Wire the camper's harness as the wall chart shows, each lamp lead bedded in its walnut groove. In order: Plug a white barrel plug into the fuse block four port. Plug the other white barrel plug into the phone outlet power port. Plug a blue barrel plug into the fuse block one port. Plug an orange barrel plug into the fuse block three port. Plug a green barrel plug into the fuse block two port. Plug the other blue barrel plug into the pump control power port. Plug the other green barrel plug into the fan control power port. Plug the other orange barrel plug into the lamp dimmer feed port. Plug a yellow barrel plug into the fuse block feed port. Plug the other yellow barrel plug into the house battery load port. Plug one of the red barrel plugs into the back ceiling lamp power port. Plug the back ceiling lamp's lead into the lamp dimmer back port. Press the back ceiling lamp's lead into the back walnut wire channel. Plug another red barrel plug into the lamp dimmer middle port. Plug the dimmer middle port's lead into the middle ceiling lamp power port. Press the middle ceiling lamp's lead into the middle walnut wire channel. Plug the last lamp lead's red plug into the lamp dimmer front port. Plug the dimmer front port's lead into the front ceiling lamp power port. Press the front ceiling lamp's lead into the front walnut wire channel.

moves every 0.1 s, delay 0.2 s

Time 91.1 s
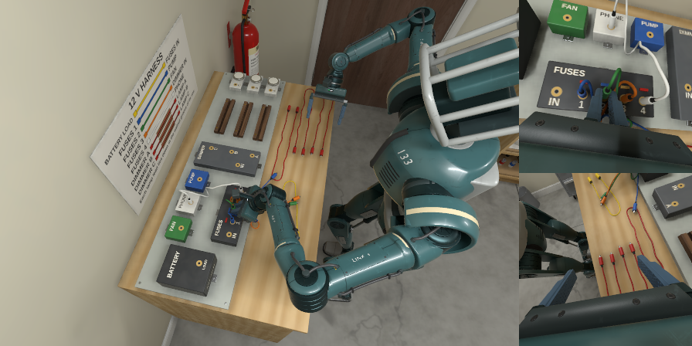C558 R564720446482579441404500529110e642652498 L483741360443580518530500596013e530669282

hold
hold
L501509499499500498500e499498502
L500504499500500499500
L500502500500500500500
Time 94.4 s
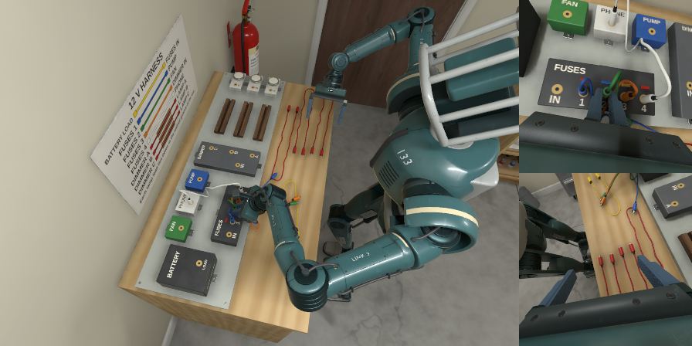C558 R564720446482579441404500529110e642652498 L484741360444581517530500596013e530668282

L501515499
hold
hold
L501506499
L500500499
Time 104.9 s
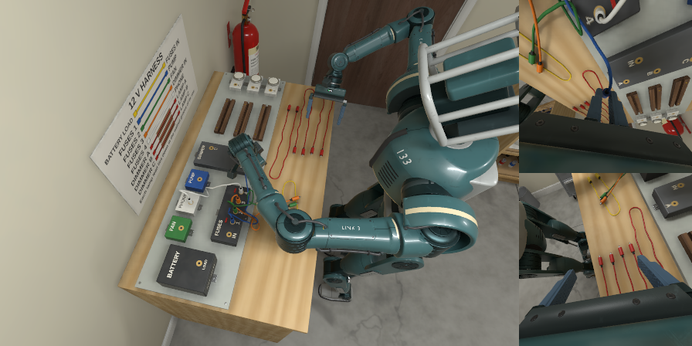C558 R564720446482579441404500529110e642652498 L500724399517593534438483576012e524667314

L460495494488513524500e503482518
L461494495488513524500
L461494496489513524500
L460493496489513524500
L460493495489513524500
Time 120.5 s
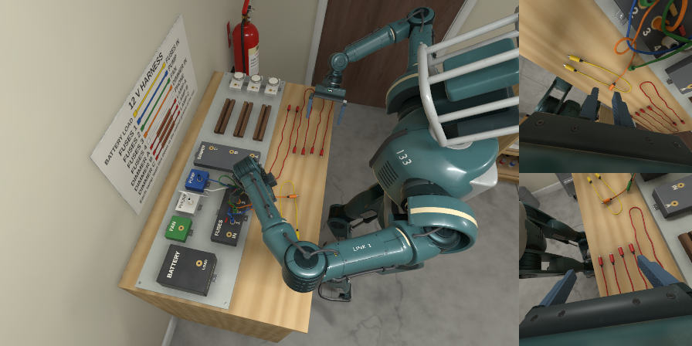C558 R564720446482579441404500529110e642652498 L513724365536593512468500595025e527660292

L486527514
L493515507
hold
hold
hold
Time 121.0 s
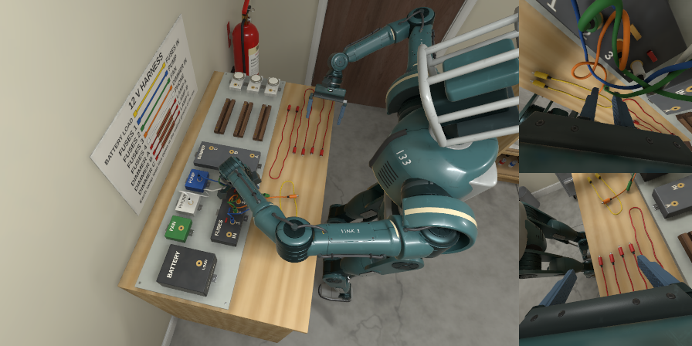C558 R564720446482579441404500529110e642652498 L504739376536592512468500595025e525670308

hold
hold
hold
L504501502499499504496
L508503504496497510500
L512505507493495516500
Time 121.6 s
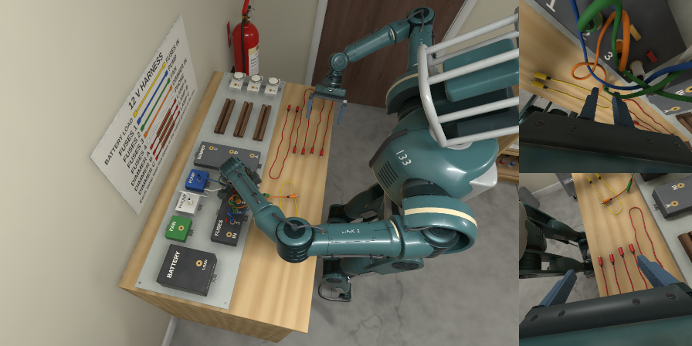C558 R564720446482579441404500529110e642652498 L504740376535593512467500594025e525670308

L516507509492495520500e500478505
L516510508492495519500e500481511
L513512506494496516500e500488515
L507513503497498509500e500498511
L502512501499499503500e500503506
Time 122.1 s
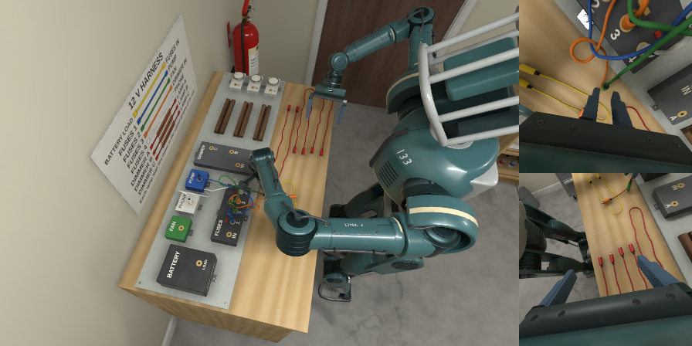C558 R564720446482579441404500529110e642652498 L511744380504600502460500591021e524661310

L500512500
L499511500
L500509499
L500507500
hold
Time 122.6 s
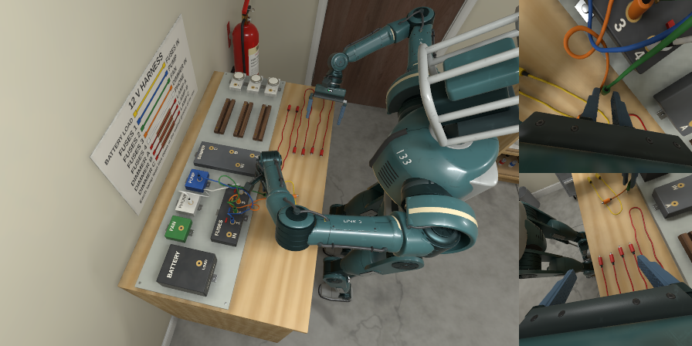C558 R564720446482579441404500529110e642652498 L512750380499600500458500591021e524663313

L500501500
hold
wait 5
L500500500500500500478
hold
hold
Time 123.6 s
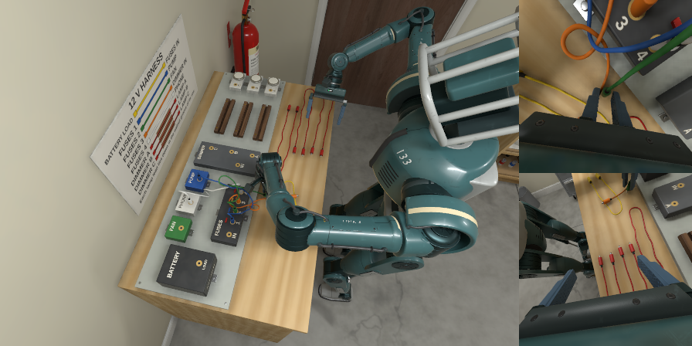C558 R564720446482579441404500529110e642652498 L512751380499600500458500591021e524664313

hold
L500498500
L500487500
L500474500
L500459500e501476494
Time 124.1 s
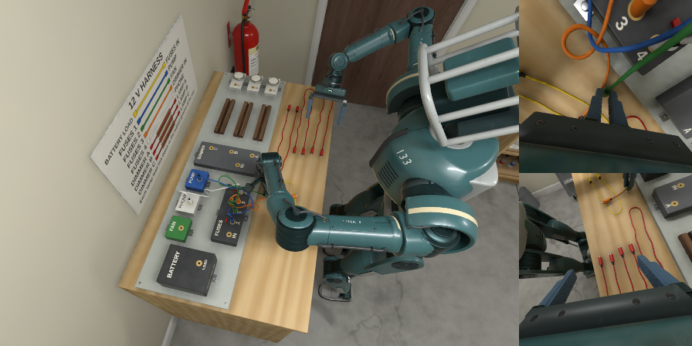C558 R564720446482579441404500529110e642652498 L512750380499600500458500591012e524664313

L500447500e503468491
L498442497500503501500e504468489
L493444494500507504500e506469486
L484453488500513509500
L478465482500519512500
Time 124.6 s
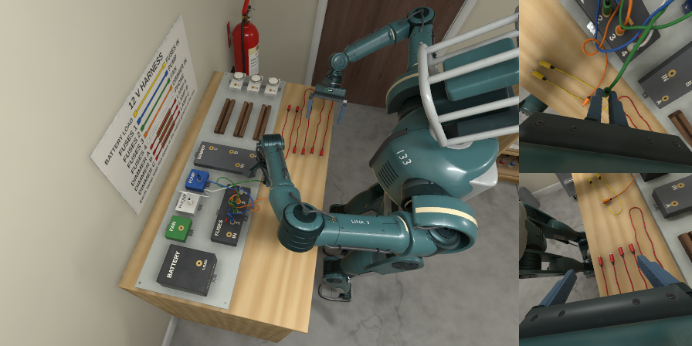C558 R564720446482579441404500529110e642652498 L511725379497600500461498592012e525651308

L474477480501522514500
L472487479501523515500
L470493479501523515500
L466494478501523516500e508501468
L459497476501522515500e508504469
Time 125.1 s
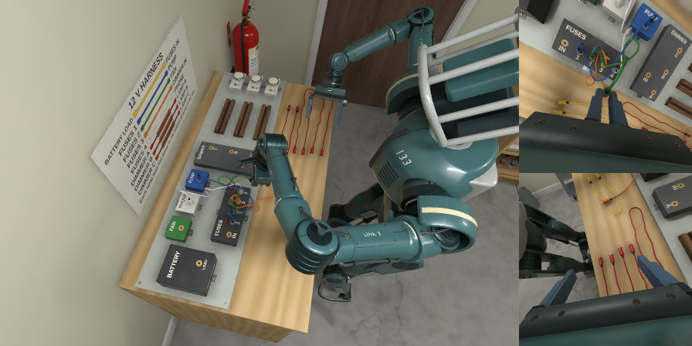C558 R564720446482579441404500529110e642652498 L498710369474596507499492600012e529642295

L452500474501520514500e507511471
L448505475501516511500e505515477
L447509476501512509500e502515487
L447510477500510507500
L448511478500508506500
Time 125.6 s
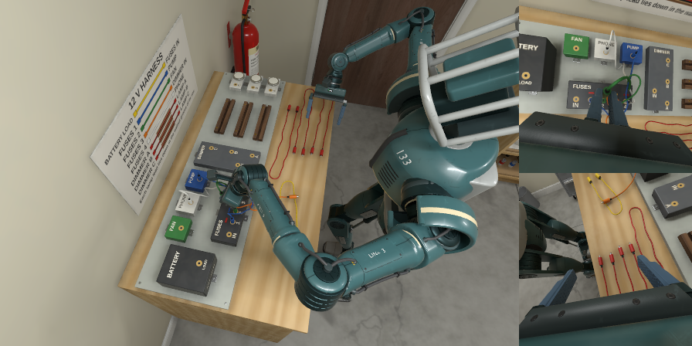C558 R564720446482579441404500529110e642652498 L474710356457588522537495593012e533646280

L449513479501507506500
L452516481501506505500
L460522486501505504500
L468529492500504503500e493521518
L479533498500502502500
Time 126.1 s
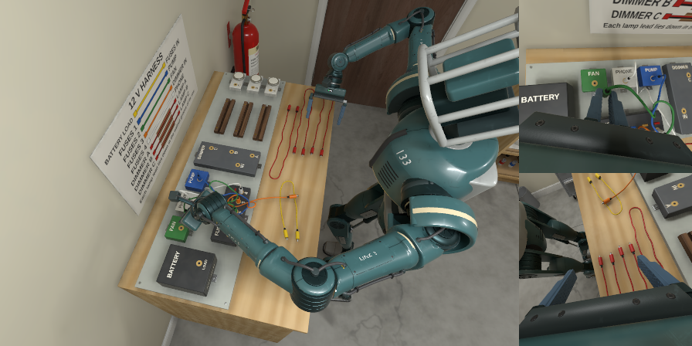C558 R564720446482579441404500529110e642652498 L447718344452583529550499586013e531657281

L489533503
L495528504
L497521503
L498511501
hold
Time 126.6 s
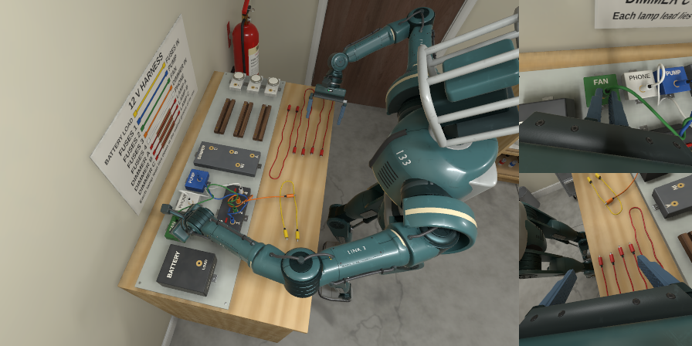C558 R564720446482579441404500529110e642652498 L438734344451582530553500585013e527668289

hold
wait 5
L500502500
L500503500
L500505500
L500505500
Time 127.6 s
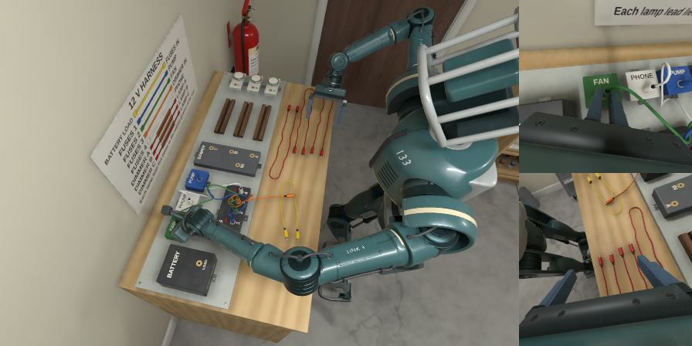C558 R564720446482579441404500529110e642652498 L438736344451582530553500585013e527670290

L500505500
L500505500
L500506500
L500506500
L500505500
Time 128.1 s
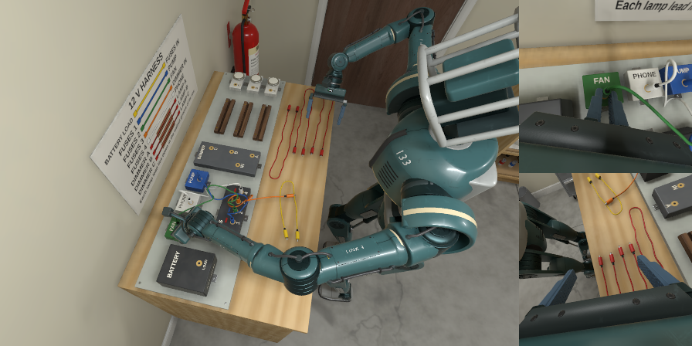C558 R564720446482579441404500529110e642652498 L438739344451582530553500585013e527672291

L499504500
L500500500
hold
hold
hold
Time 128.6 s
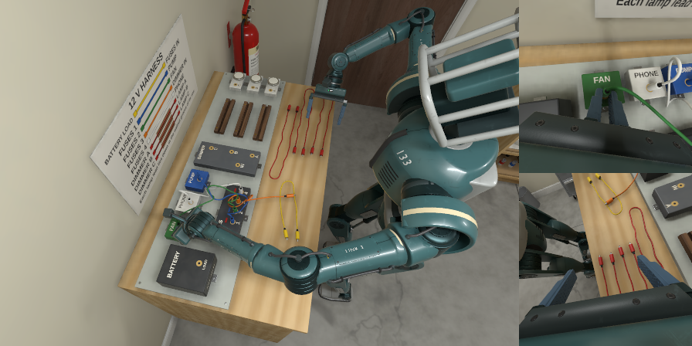C558 R564720446482579441404500529110e642652498 L438740344451582530553500585013e527673291

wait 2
L500499500
L500498500500501500500
L500500500
L500503500
L499504501
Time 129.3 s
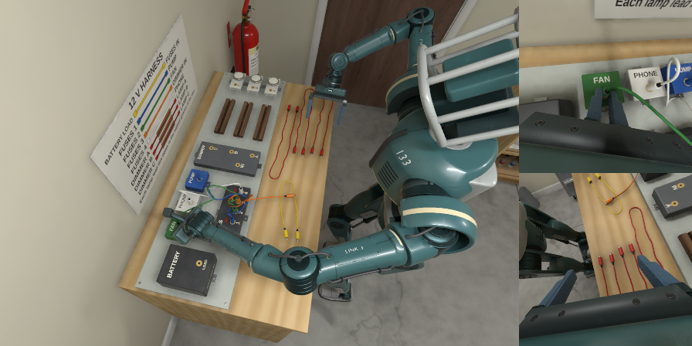C558 R564720446482579441404500529110e642652498 L438740344451582531553500585013e527673291

L498505501
L498506501
L499508500
L500507500
hold
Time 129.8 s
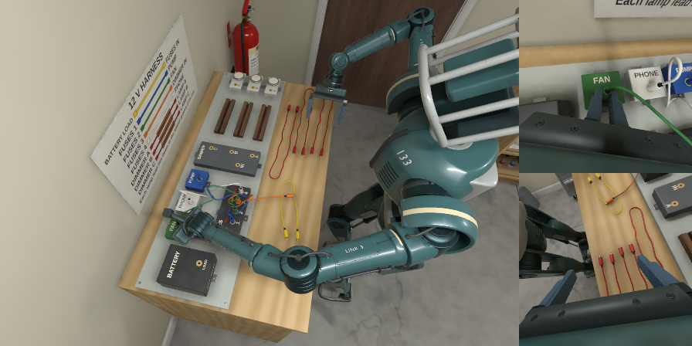C558 R564720446482579441404500529110e642652498 L438741344451582531553500585013e527674292

hold
L500509500498500497500
L500512500497500496500
L500515500497500496500
L501517499
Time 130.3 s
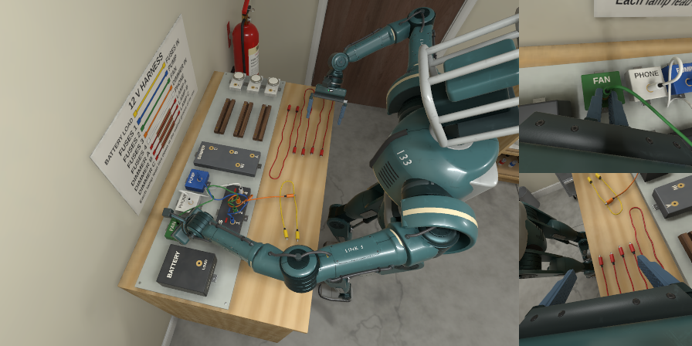C558 R564720446482579441404500529110e642652498 L438741344452582530553500585013e527674293

L502517499
hold
hold
L501510499500500499500
L500504500501500501500
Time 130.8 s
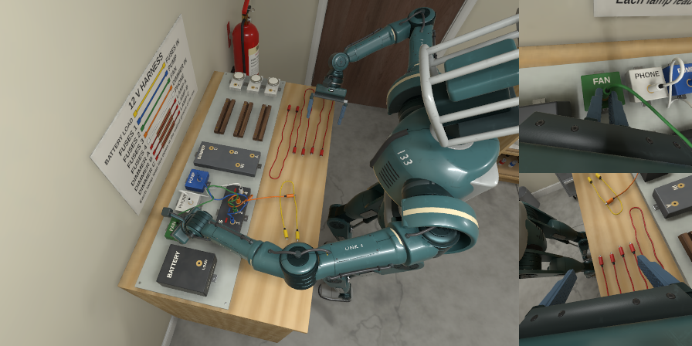C558 R564720446482579441404500529110e642652498 L437741345452583530553500585013e527675294

L500502500
L501502499
hold
L502503498
L502506499
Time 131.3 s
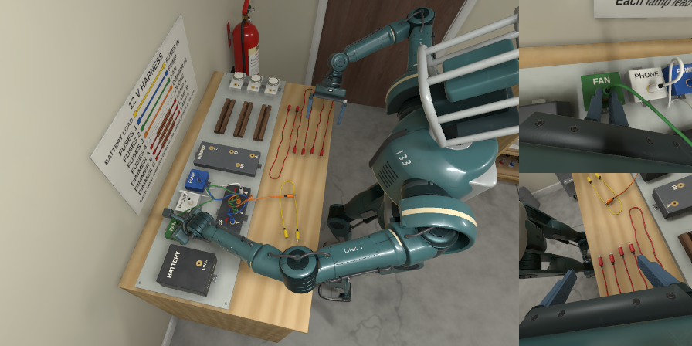C558 R564720446482579441404500529110e642652498 L438741345451581531553500585013e527674292

L501509499
L501511499
L501514499
L501516499
L501517499
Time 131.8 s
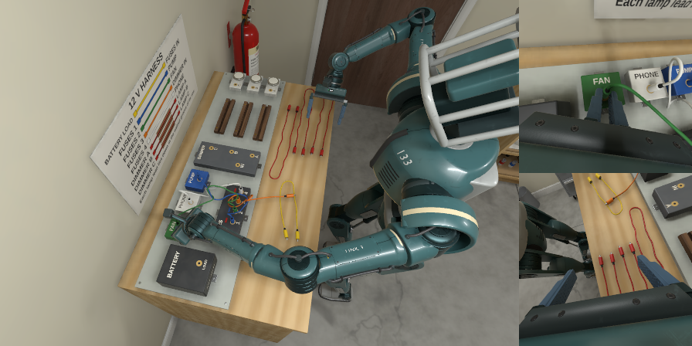C558 R564720446482579441404500529110e642652498 L438741344450581532553500585013e527675292

hold
L502517498
L502517498
hold
L502516499
L501510499499500498500
L500504500500500500500
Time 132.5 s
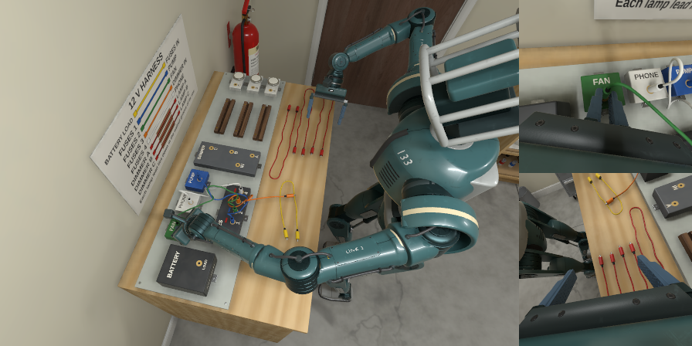C558 R564720446482579441404500529110e642652498 L437742345449580532553500585013e527675292

L500502500
hold
hold
L500502500500500500508
hold
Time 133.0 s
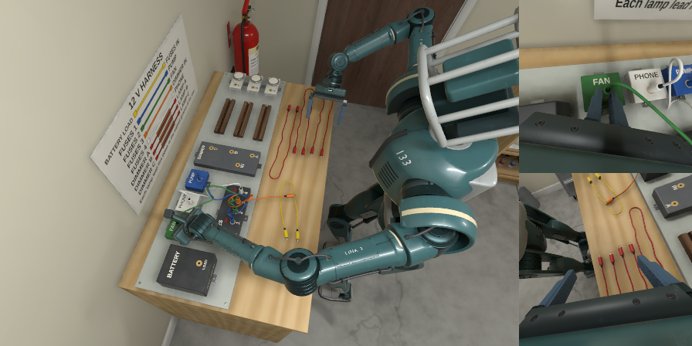C558 R564720446482579441404500529110e642652497 L437742345449580532553500585013e528675291

L500501500499500499500
L501501499499500498500
L502501499499500498508
L502501498
L502501498499500499500
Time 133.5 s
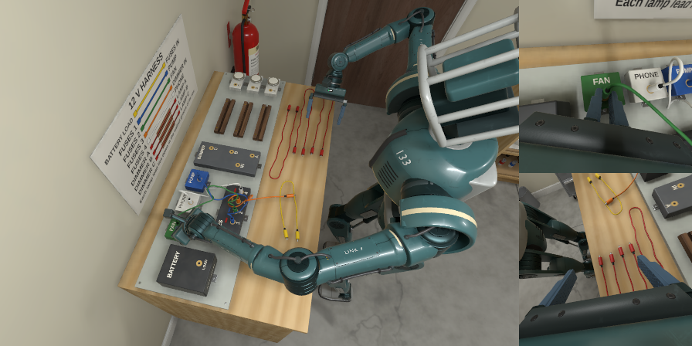C558 R564720446482579441404500529110e642652498 L438741345450581532553500585013e527675291

L502501499499500498500
L501501499
hold
hold
L500501500499500500490
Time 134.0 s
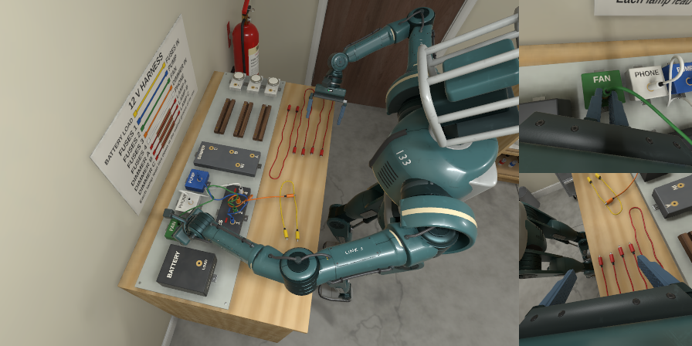C558 R564720446482579441404500529110e642652498 L438741344451582531553500585013e527674291

hold
L500501499500500500500
hold
hold
L500502500
L500504500
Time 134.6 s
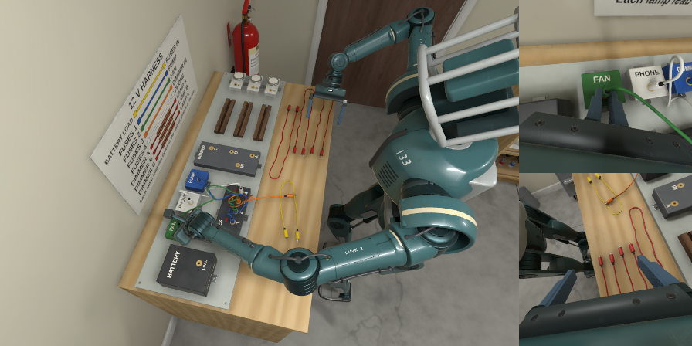C558 R564720446482579441404500529110e642652498 L438741344451582531553500585013e528674291

L500507499e499500503
L501509499
L501512499
L501514499
L501516499
L501514499
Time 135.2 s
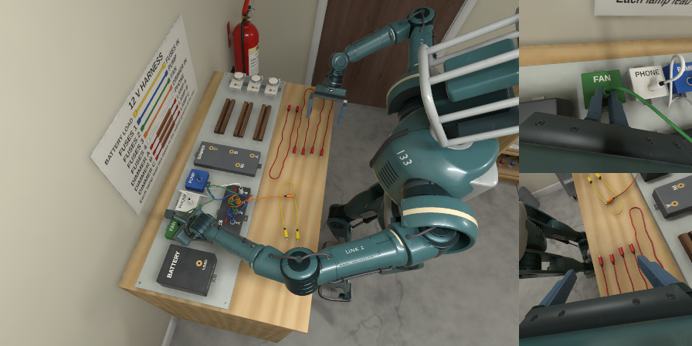C558 R564720446482579441404500529110e642652498 L438742344450581532553500585013e527674291

hold
hold
L501506499
L500500500
L500499500
hold
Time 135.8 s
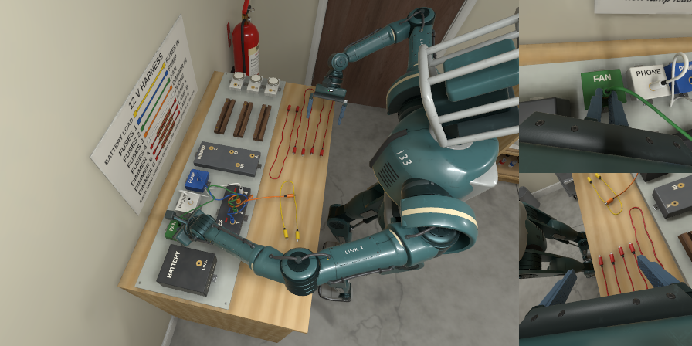C558 R564720446482579441404500529110e642652498 L438743344450581531553500585013e528675291

hold
L500499500500500500513
hold
hold
hold
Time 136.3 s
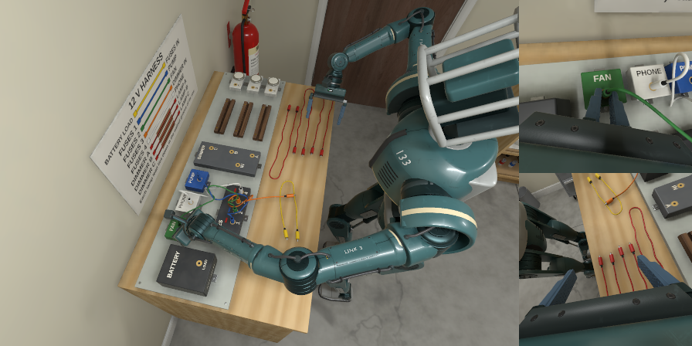C558 R564720446482579441404500529110e642652497 L438743344451582531553500585020e527675292

L501499500
hold
L503493497
L508482494
L512467492
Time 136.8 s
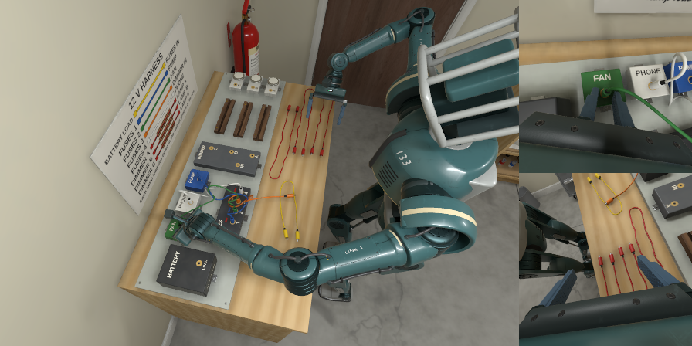C558 R564720446482579441404500529110e642652497 L439742344451582531553500585026e527674291

L514453492e506470475
L512444494e507466480
L508440496500500499500
L513447502499498494500
L527462510497494486500
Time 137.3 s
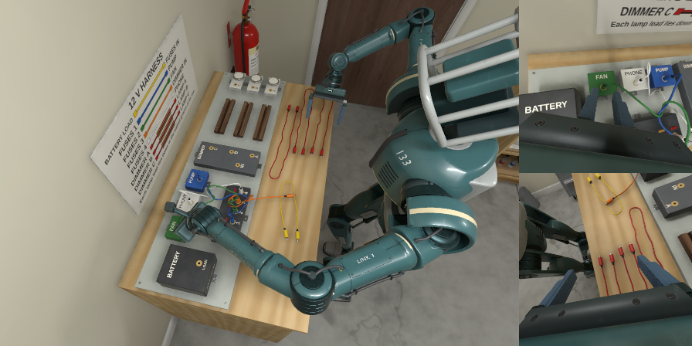C558 R564720446482579441404500529110e642652498 L445719340451582531553500585026e531661280

L538484518496491480500
L545506522495489476500e494487521
L548521524494488474500
L548527524494488473500
L549528524495488473500
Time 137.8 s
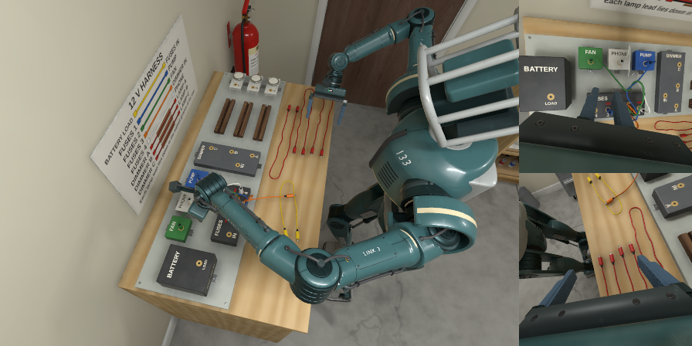C558 R564720446482579441404500529110e642652497 L462709347475595519538491592026e531650283

L549526524495488474500
L549525525495488474500e493514527
L550527526495488474500e493516529
L550528526495488475500
L550529526495489477500
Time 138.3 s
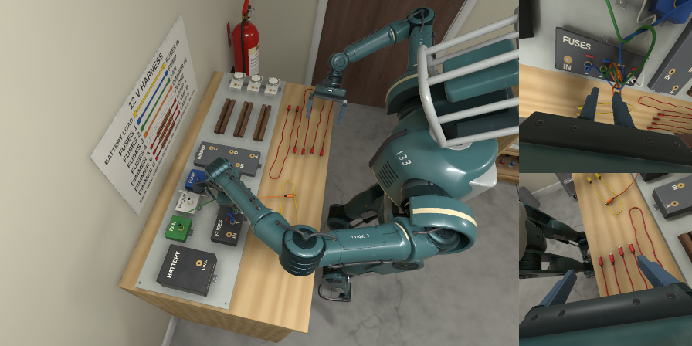C558 R564720446482579441404500529110e642652497 L489723361520597509510489599026e526655298

L549531526496490480500
L546532526496492482500
L541530523497493485500
L530523517498495490500e502518512
L519514511499497494500e502509507
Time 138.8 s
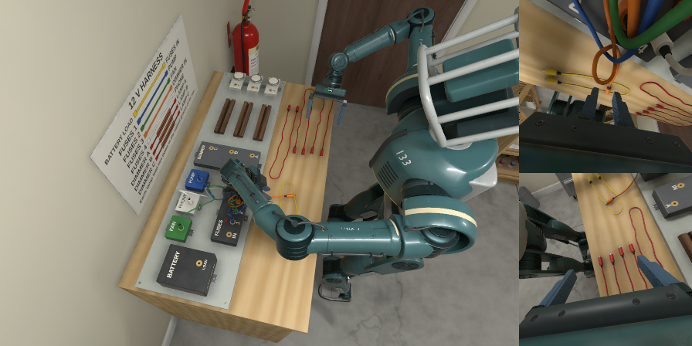C558 R564720446482579441404500529110e642652498 L515740375555583508488498599026e524669310

L508506505
hold
hold
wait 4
L510501501501501494500
L521504503502502489500
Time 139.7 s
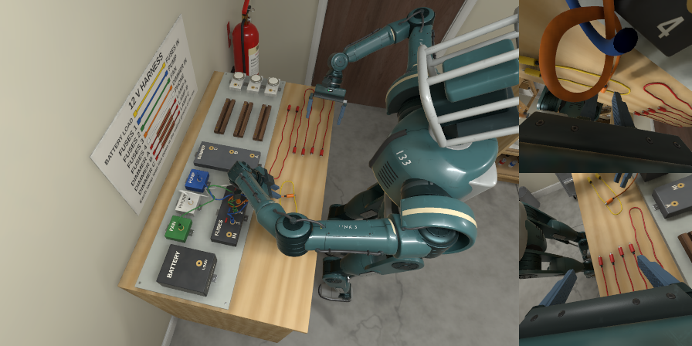C558 R564720446482579441404500529110e642652498 L522745379561579510484500599026e525675313

L527510504502503487500
L526513503501503487500
L518515502501502491500
L507514501
L503511500
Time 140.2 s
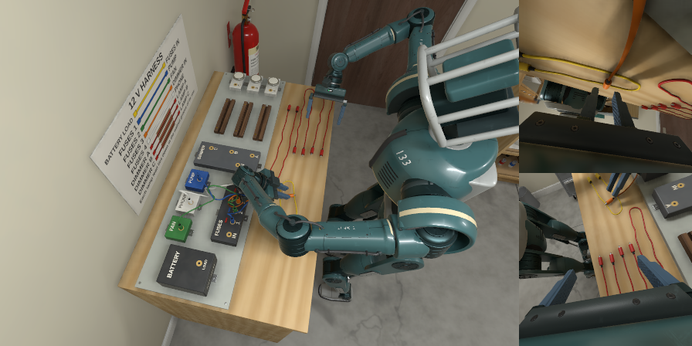C558 R564720446482579441404500529110e642652497 L533749380574566509488500599026e527683316

L501508500
L500505500
hold
hold
hold
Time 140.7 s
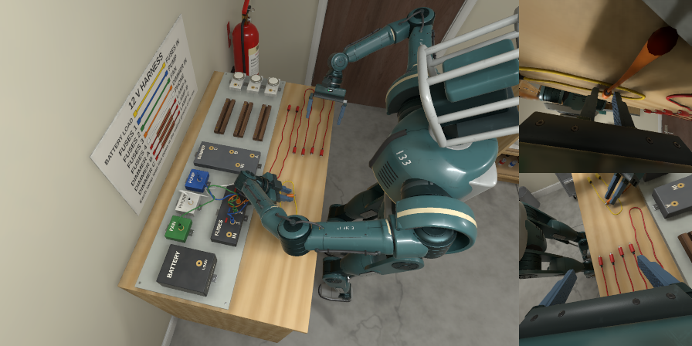C558 R564720446482579441404500529110e642652497 L535754381576564509489500599026e528687317

hold
hold
L500500500500500500474
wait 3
L500498500
L500488500e497489497
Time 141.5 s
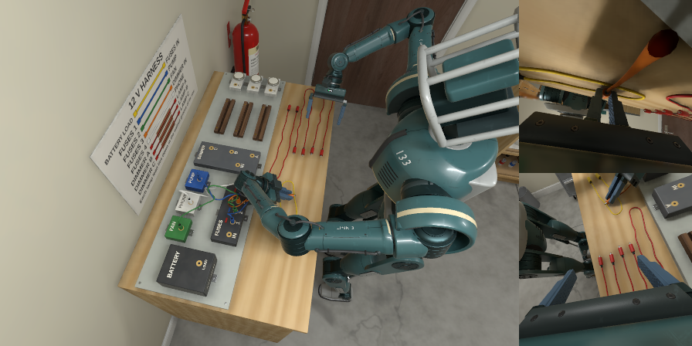C558 R564720446482579441404500529110e642652497 L535754381576564509489500599013e528687317

L500474500
L499459500500500501500
L497450501501501503500
L489452506502504510500e495464494
L481461511504507517500e496464505
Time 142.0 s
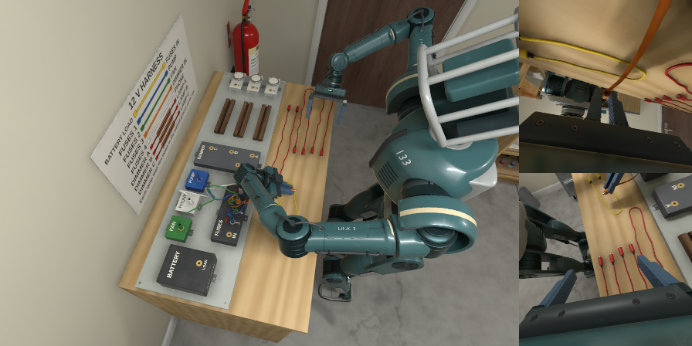C558 R564720446482579441404500529110e642652498 L534740381575565509489499599013e526680314

L476475514505509522500e498467509
L474489515506509524500
L473495515506509524500
L471496516506509525500
L471497516506509525500
